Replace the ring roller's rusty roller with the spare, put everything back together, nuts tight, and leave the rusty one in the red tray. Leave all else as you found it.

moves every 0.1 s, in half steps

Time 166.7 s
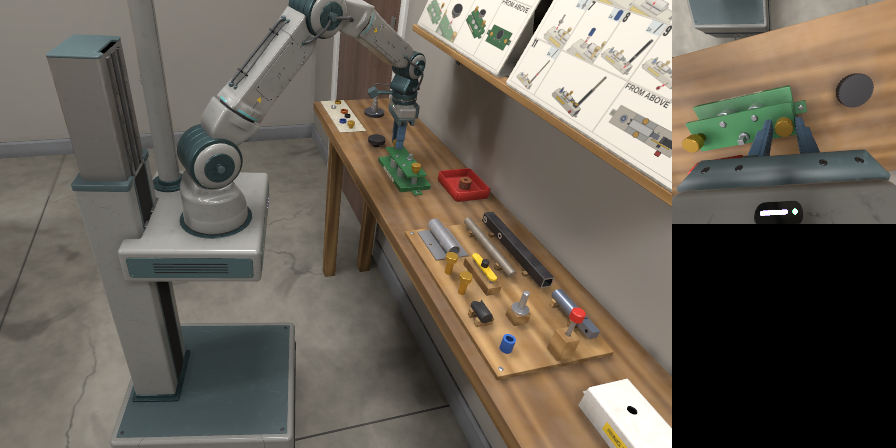C536 R554658565500600500477500597032e493559516

R501500498501380503500
R501500498502380501500
R500500500502380501500
R500502500500380500500
R500500500499380502500
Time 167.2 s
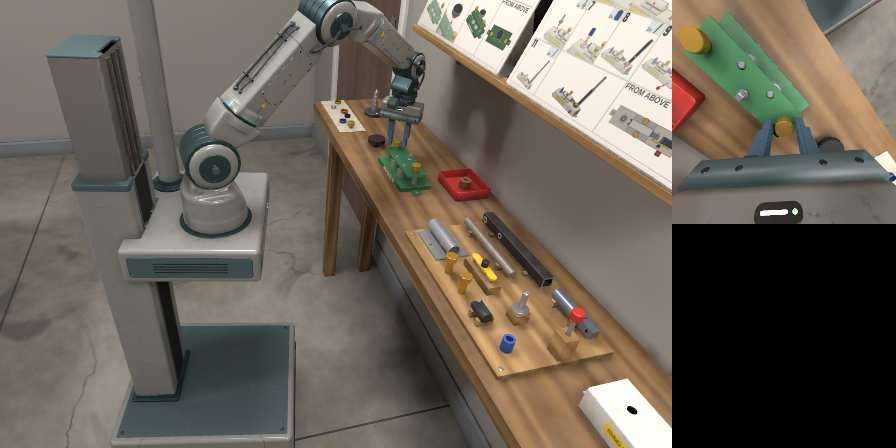C536 R554658565500600500404500529032e498560509

R500500500499380502500
R500500500501380503500
R500500500502380501500
R501500498502380501500
R500500500500380500500
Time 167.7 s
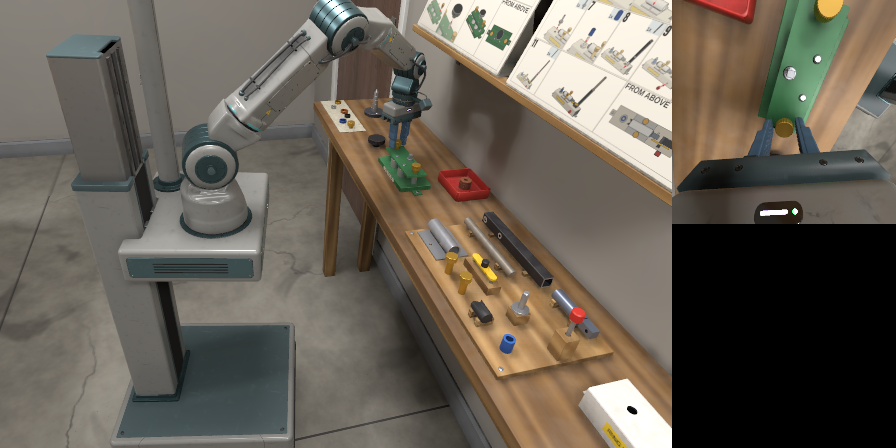C536 R554658565500600500427500432032e504563503

R500502500499380502500e528522471
R500500500499380502500
R501500498501382503500
R500500500502382501500
R500502500501380503500
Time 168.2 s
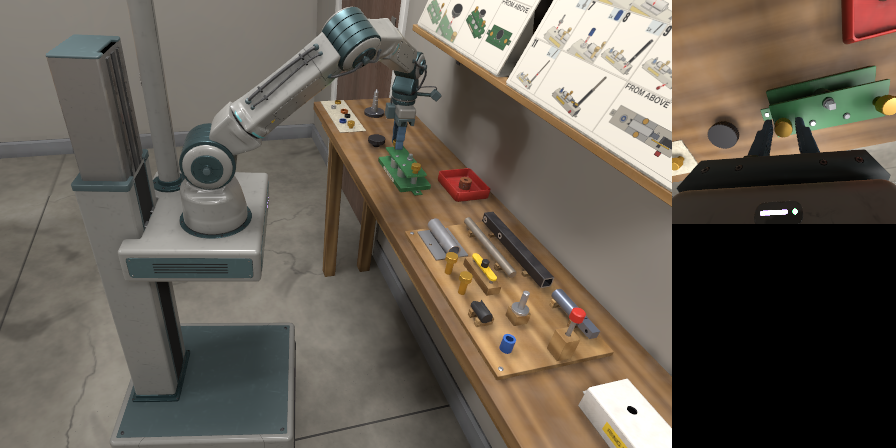C536 R554658565500600500521500402032e511568496

R500500500499380502500
R501500498499388502500
R500500500502426501500
hold
R500500500500494500500
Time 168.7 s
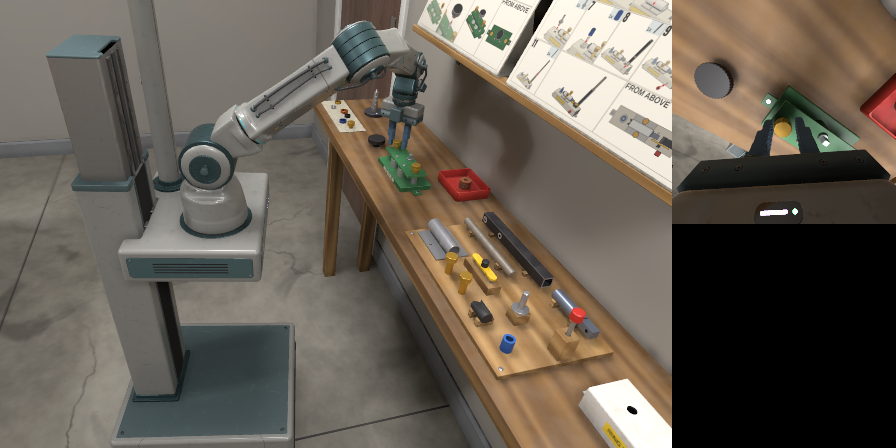C536 R554658565500600500582500443032e515572492

R500500500500500500482
hold
hold
hold
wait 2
R501500498498548499500
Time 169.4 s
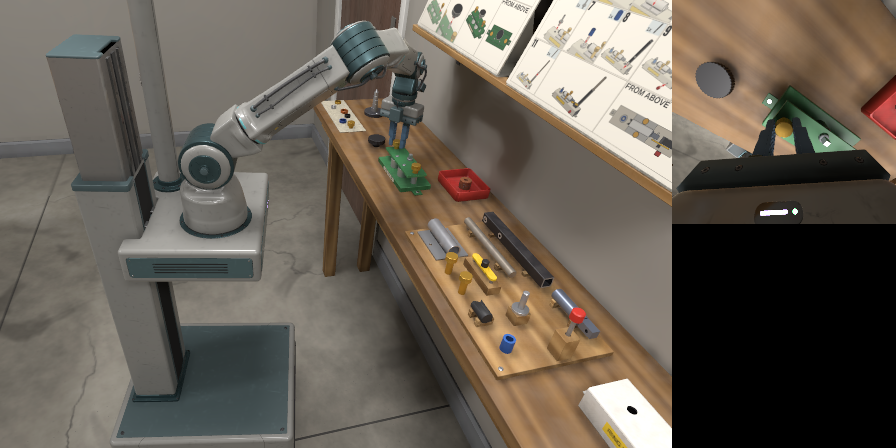C536 R553658566500600500582500443024e515572492

R501500498499594497500
R501500498499620497500
R501500498499620497500
R501500498499620497500e478480522
R501500498497622497500
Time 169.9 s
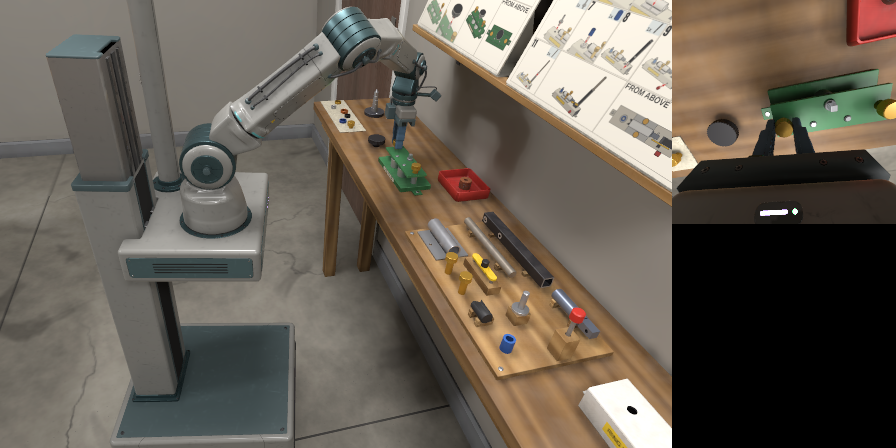C536 R553658566499600501504501400024e510567497

R501498498497622497500
R501498498496620499500
R501498498498620499500
R501498498498620499500
R501498498496620499500
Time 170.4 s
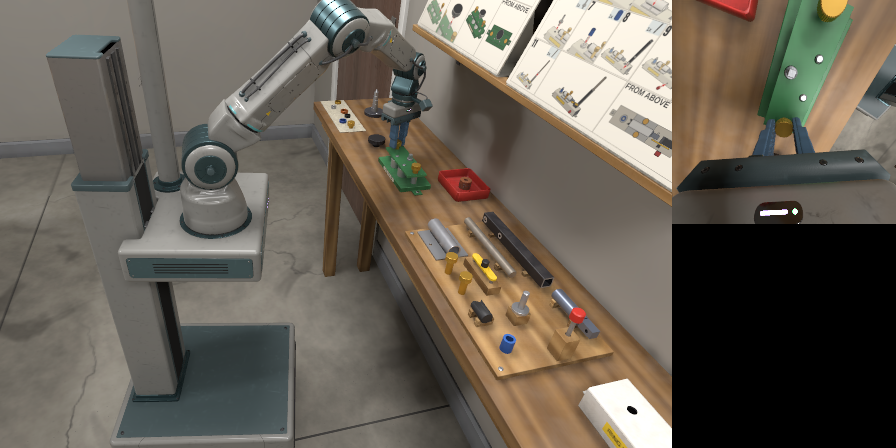C536 R553658566500600501415501447024e503563503

R501498498496620499500
R501498498498620499500
R501498498498620499500
R501498498498620499500
R500498500498622499500
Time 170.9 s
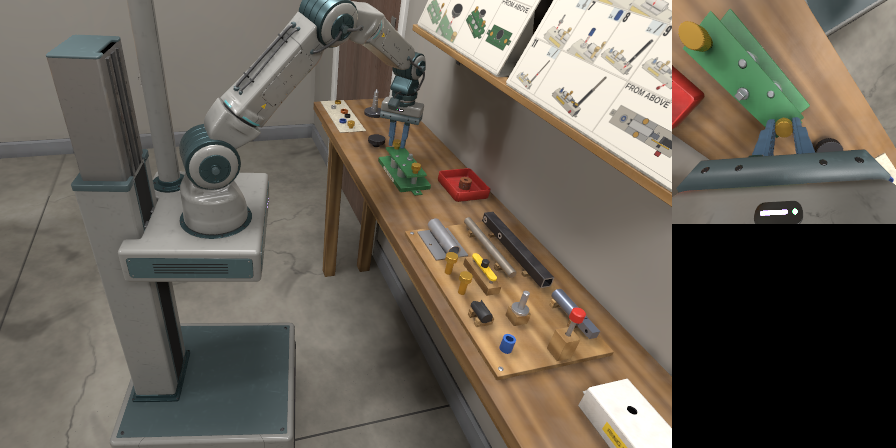C536 R553658565500600501411499546024e498560510

R500498500498622499500
R500498500498620499500
R500498500496620499500
R500498500496620499500
R500498500496620499500
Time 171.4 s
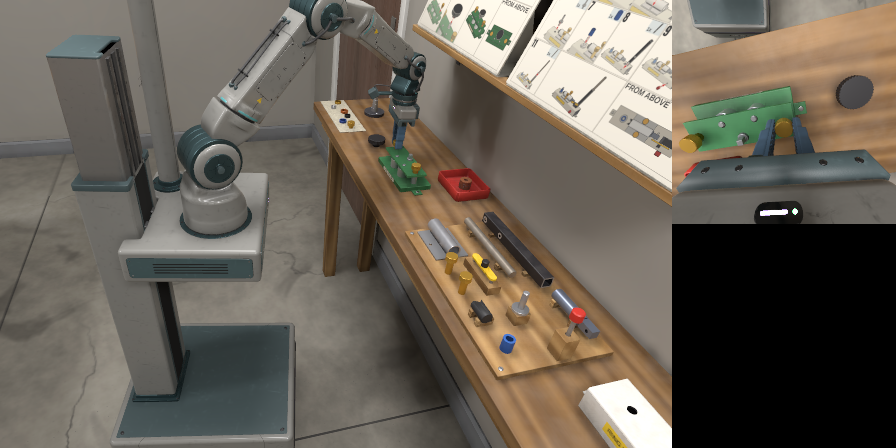C536 R554658565499600501496499600024e493559517

R500498500499620497500
R500498500496620499500
R500498500496620499500
R500498500498620499500
R500498500498620499500
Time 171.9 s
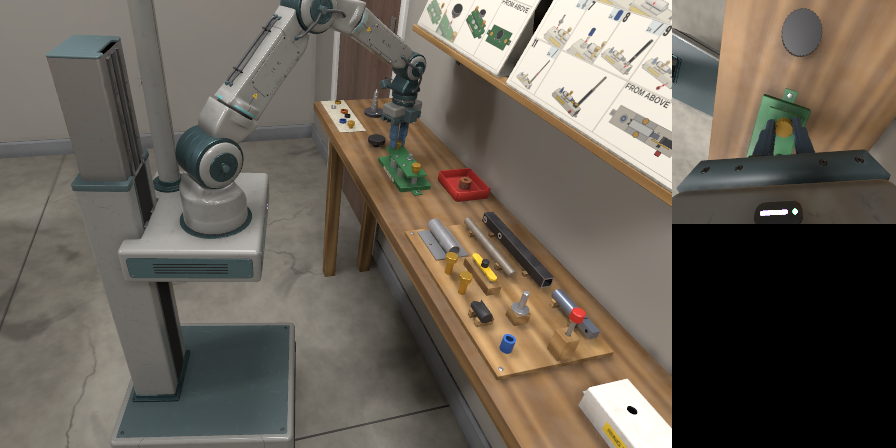C536 R554658565500600501585500553024e487559524

R500498500498620499500
R500498500498620499500
R500498500498620499500
R500496500498612499500
R500496500498576499500
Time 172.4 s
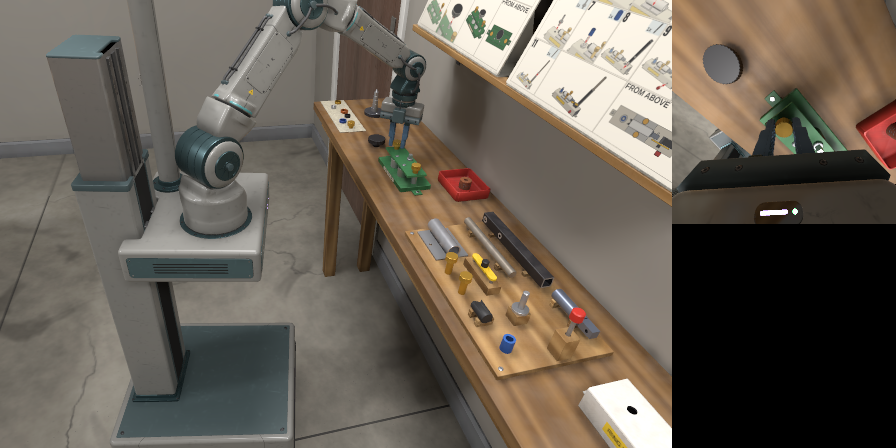C536 R554659565500600501589500455024e483560531

R500496500498534499510
R500496500498504499508
R498498499498488499500
R498502499500450500500
R501502498500408500500
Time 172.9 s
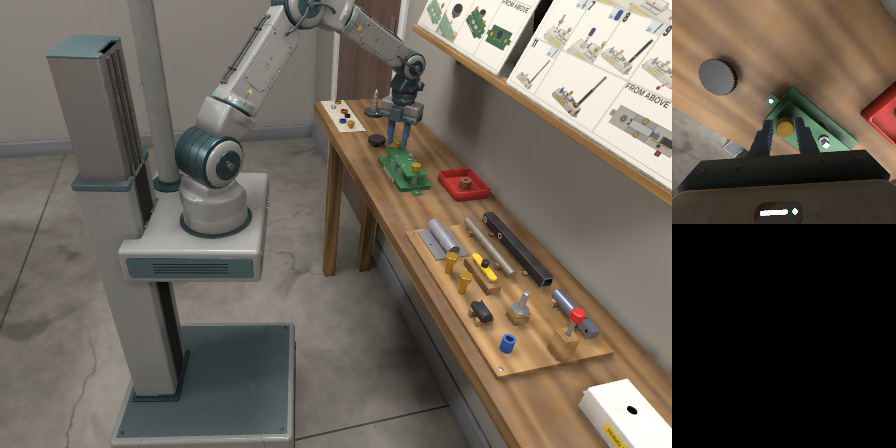C536 R553658566500600500589500454032e482560531

R501500498501384503500
R501500498499380502500
R500500500501380503500
R500500500502380501500
R501500498502380501500
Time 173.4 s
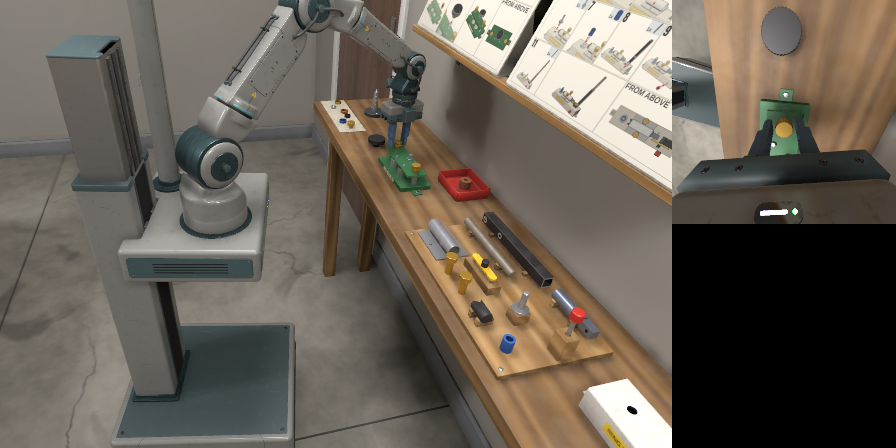C536 R554658566500600500590500543032e487559524

R499500497500380500500
R500500500499380502500
R500500500499380502500
R501500498501380503500
R501500498502380501500
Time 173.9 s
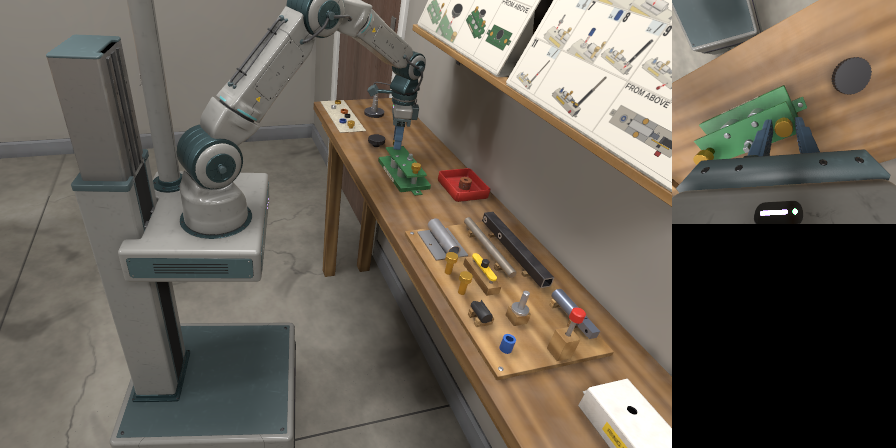C536 R554658565500600500498500600032e492559518

R500500500502380501500
R500500500499380502500
R500500500499380502500e527506469
R501500498501380503500
R501500498501380503500
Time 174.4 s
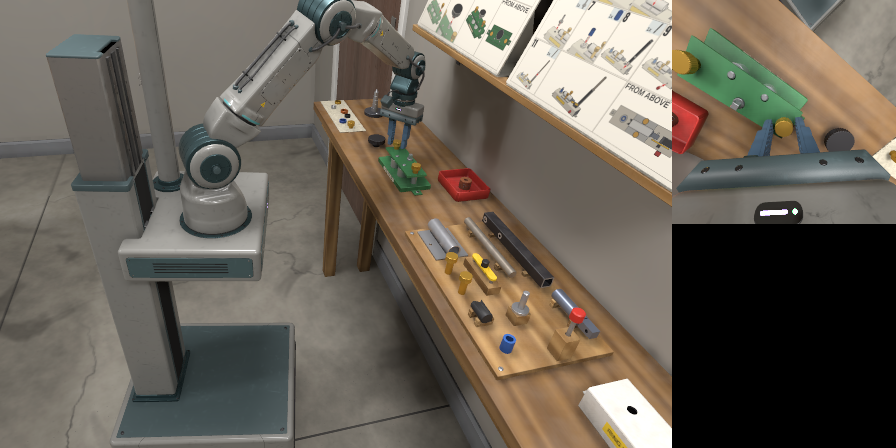C536 R554658565500600500412500548032e498560510

R500500500500380500500
R500500500500380500500
R501500498501382503500
R501502498501382503500
R500500500502380501500
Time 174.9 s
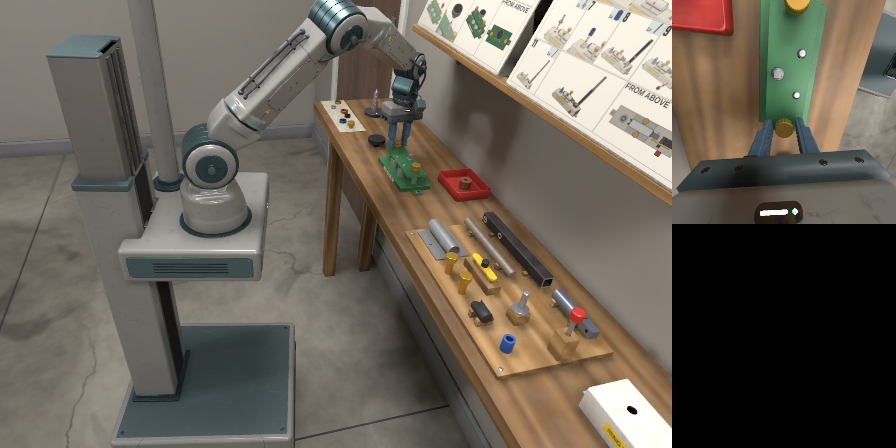C536 R554658565500600500409500458032e504563504

R497500501500380500500
R500500500499380502500
R500500500499380502500
R501500498501380503500
R500500500501380503500
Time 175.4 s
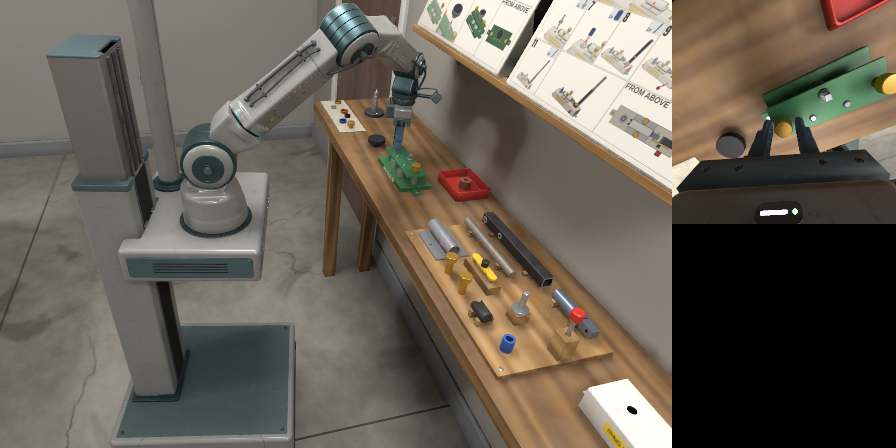C536 R553658565500600500501500400032e509567497

R500502500501380503500
R500500500502380501500
R501500498502388501500e525528474
R500500500500426500500
hold
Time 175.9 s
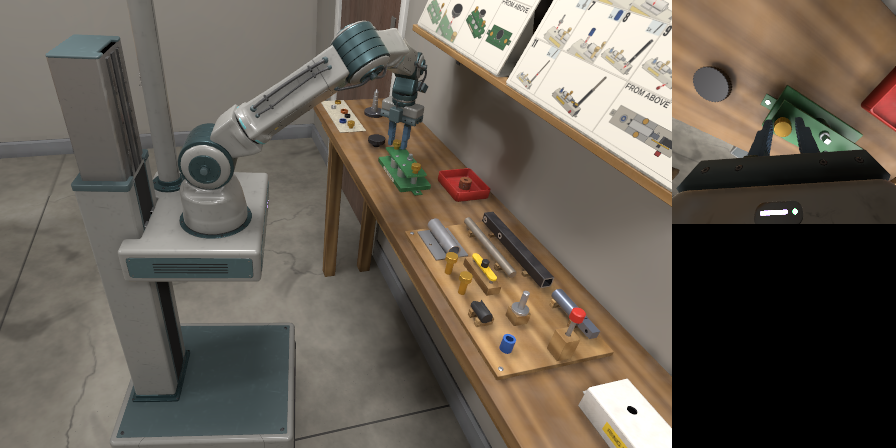C536 R554658565500600500581500441032e515573492

hold
R500500500500500500482
hold
hold
hold
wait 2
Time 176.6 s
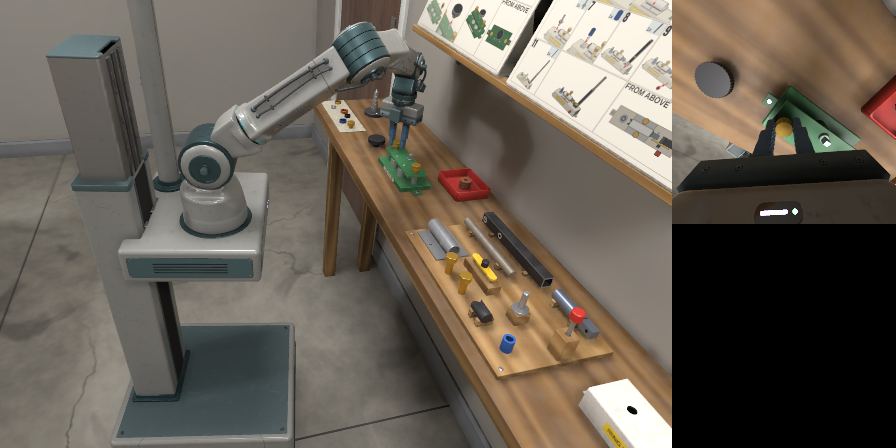C536 R553658566500600500583500443024e515573492

R501500498500548500500
R501500498500594500500
R501500498499620497500
R501500498499620497500
R501500498499620497500
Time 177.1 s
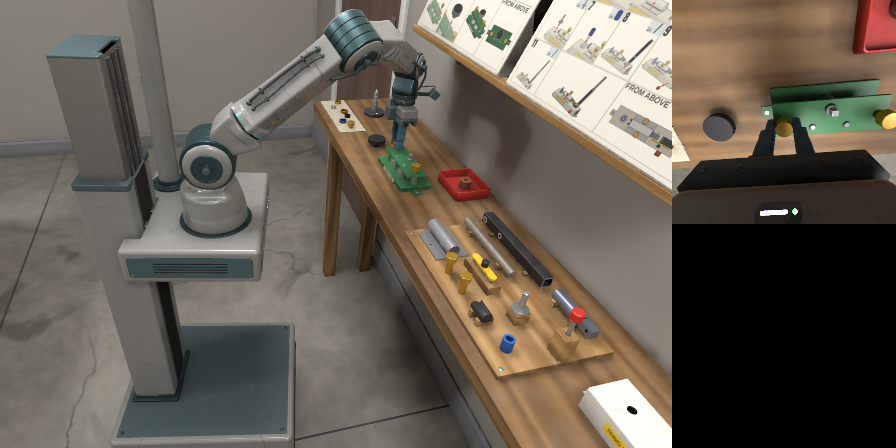C536 R553658566500600501515501401024e511568496

R501500498499620497500
R501500498497620497500
R501500498496620499500
R501500498498620499500
R501498498498620499500
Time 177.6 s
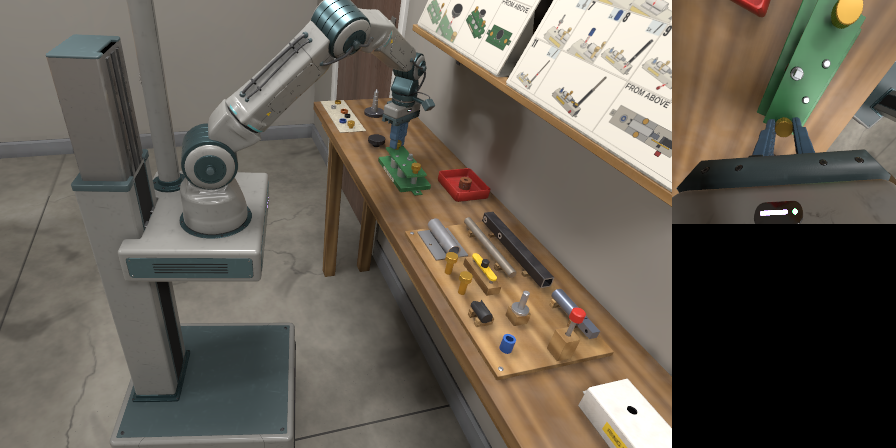C536 R553658566500600501422500437024e505563502

R501498498496620499500
R501498498496620499500
R501498498496620499500
R501498498498620499500
R501498498498620499500
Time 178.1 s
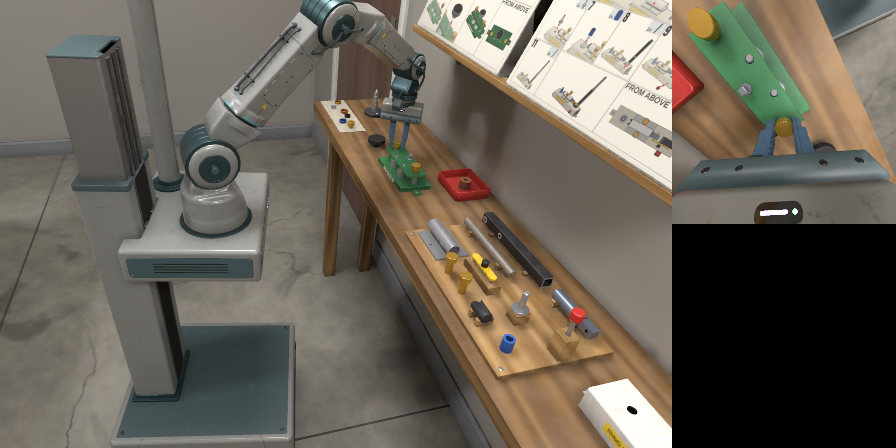C536 R553659566500600501407499536024e499560509

R501498498499620497500
R501498498499620497500
R501498498498620499500
R500498500496620499500
R500498500496620499500
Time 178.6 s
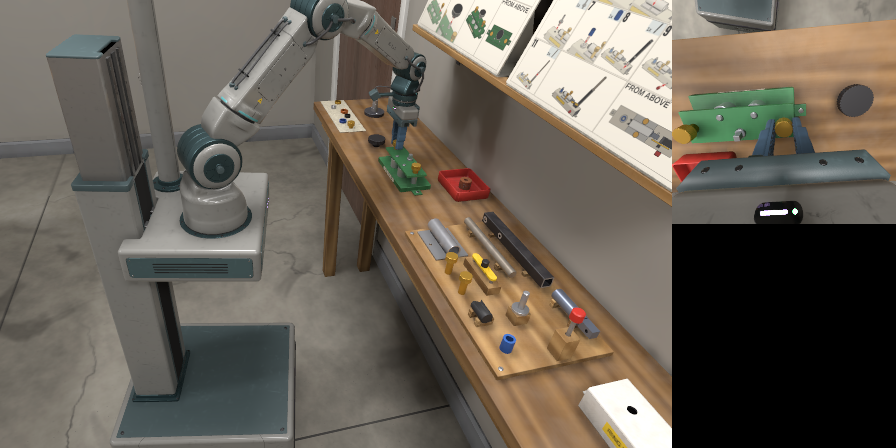C536 R554659565499600501484499599024e494559516

R500498500496620499500
R500498500499620497500
R500498500496620499500
R500498500496620499500
R500498500498620499500
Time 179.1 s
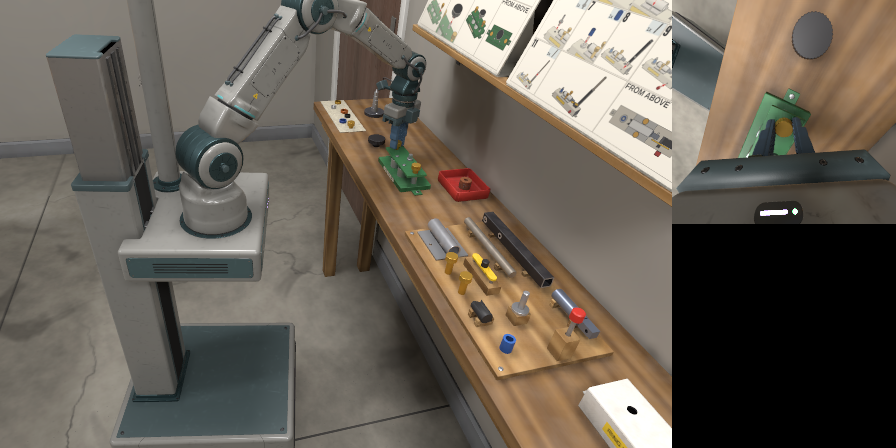C536 R554659565500600501578500563024e488559523

R500498500498620499500
R500498500498620499500
R500498500498620499500
R500498500498620499500
R499498502498620499500e484506524
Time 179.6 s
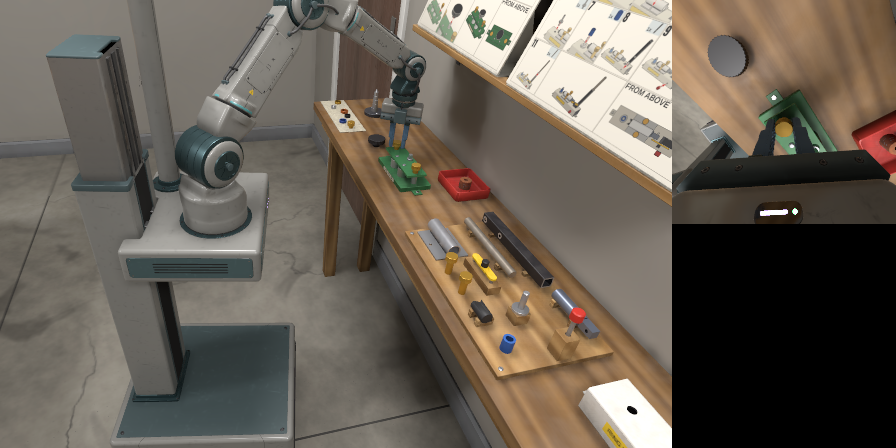C536 R554659565500600501594500465024e483560530

R499498502498620499500
R499498502498614499500
R499498502498576499500e481510527
hold
hold
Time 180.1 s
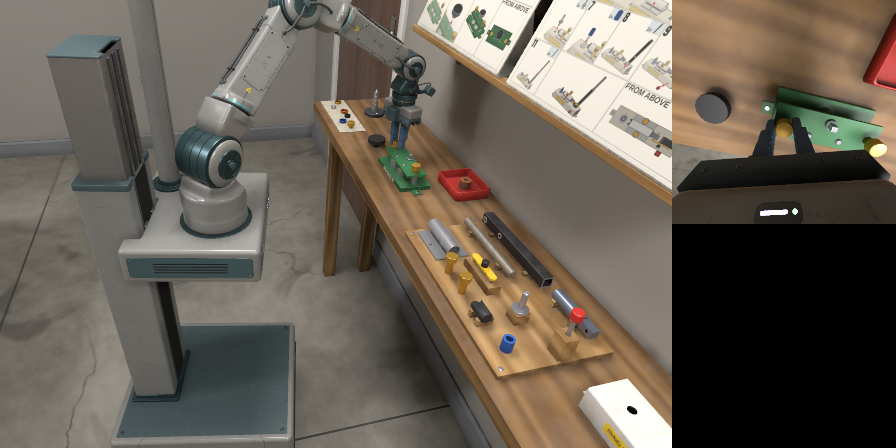C536 R554659565500600500555500416024e480562535

hold
R498498499500502500511
hold
hold
hold
R498492499
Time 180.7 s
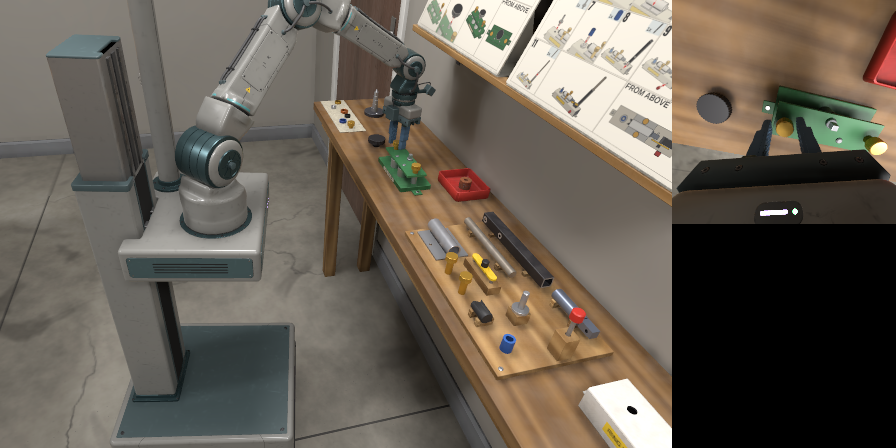C536 R554658565500600500554500416035e480562535

R498474499503498499500
R493462515511492493513
R483460539521484486500
R473470563528478478511
R469486576531474474500
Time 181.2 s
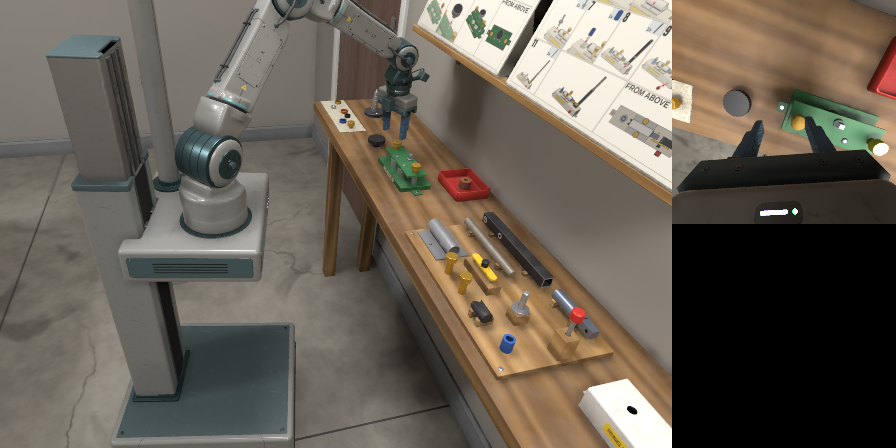C536 R551651572509599513562505422059e474555530

R466504579532474473511
R466514579533474471500
R468526574531476468500
R475540565531476468500
R483550547526480471500
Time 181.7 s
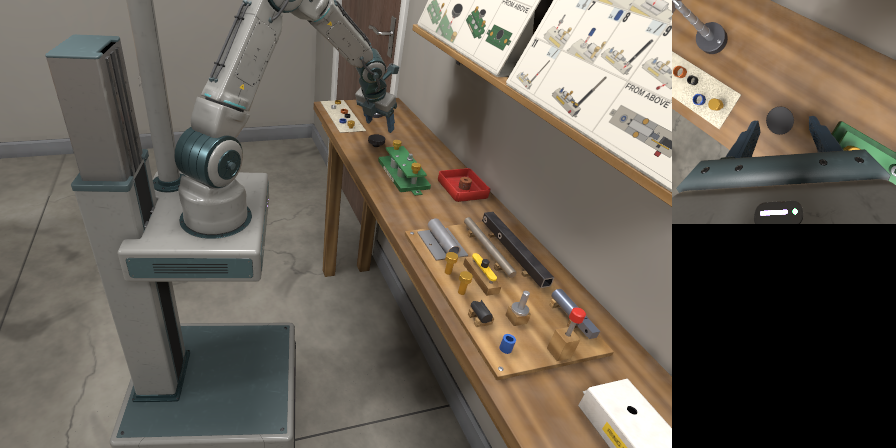C536 R543655591527587542579505439070e472550524

R494548525520486477500
R497530510514492483503
hold
hold
hold
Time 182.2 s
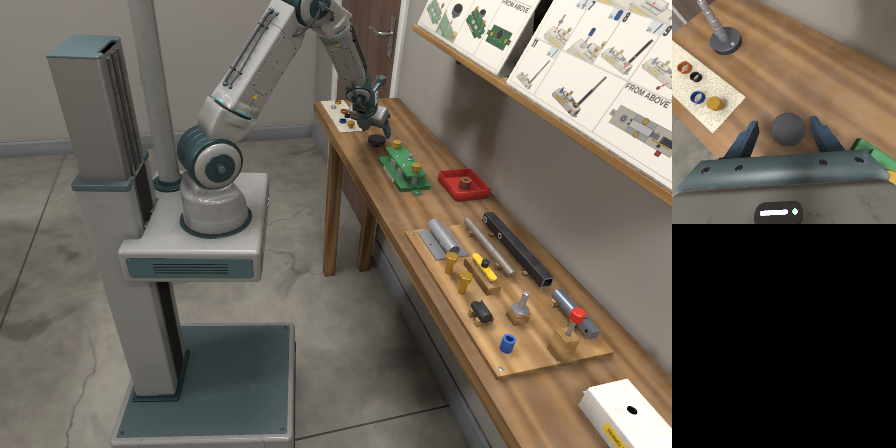C536 R542662595535578551583500444073e485553515

R502502501
hold
hold
hold
hold
R507508498
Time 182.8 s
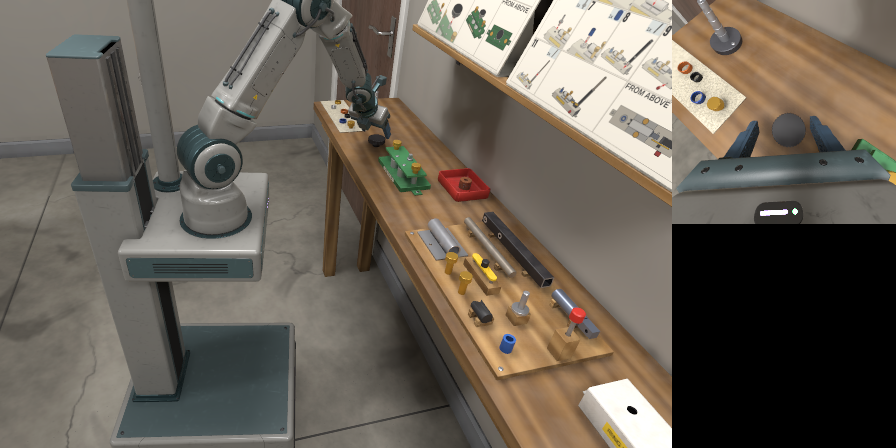C536 R542662595534578552583500444073e486553515

R512516495
R512526495500498500500
R504532499
R500530500
R500522500
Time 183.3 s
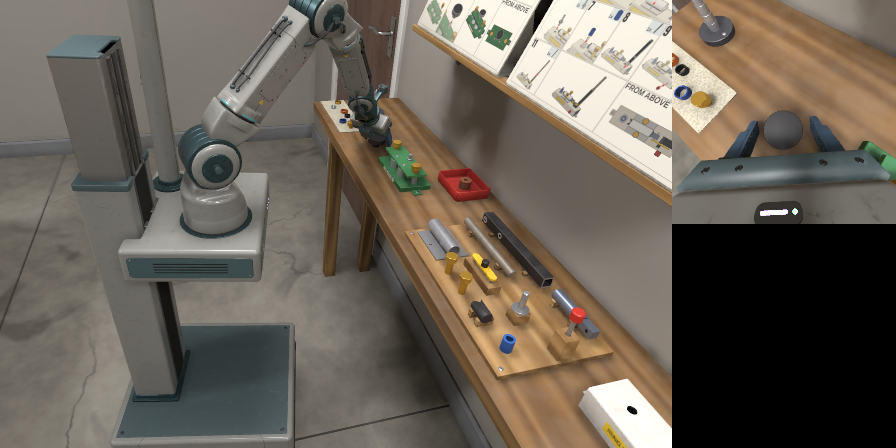C536 R544669594534578552584500445073e493557513

R500512500
hold
hold
R498500499
R498500499500500500469
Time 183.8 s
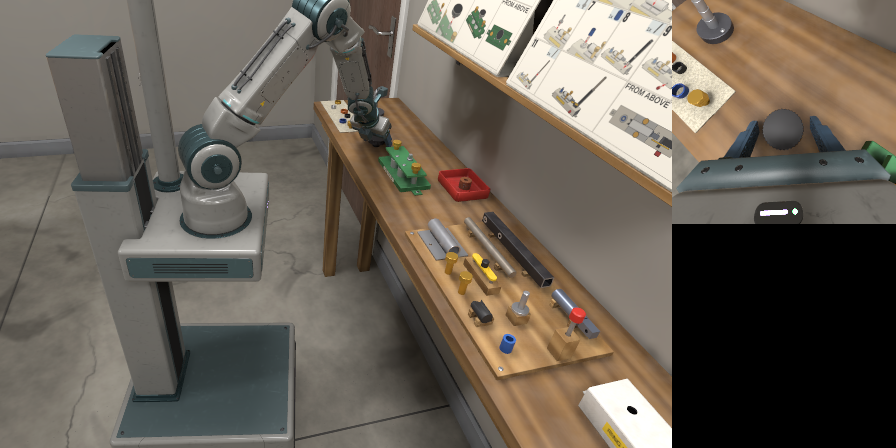C536 R544670594534578552584500445073e495558513

hold
hold
hold
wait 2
R503478499500502500500
R504454495
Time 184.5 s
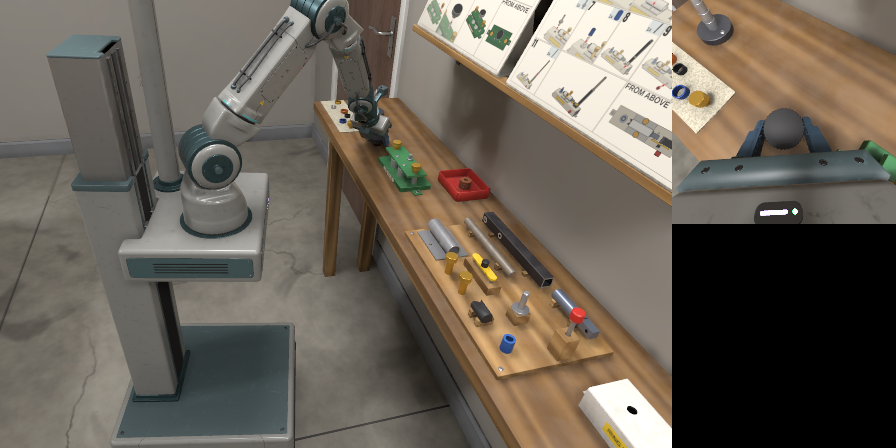C536 R544668594534578552583500444052e493558513

R509426478500504500500
R518416457500506500500
R530422434500508500500
R535438417500508500500
R544460403500508500500
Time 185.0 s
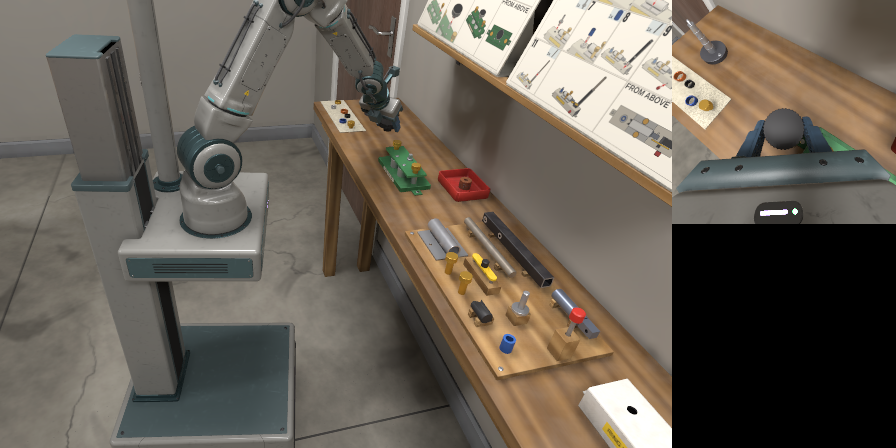C536 R550650580537578550580500440052e479546508

R545472399500508500500
R546486397500508500500
R545492399500508500500
R543508407500506500500
R535522425500506500500
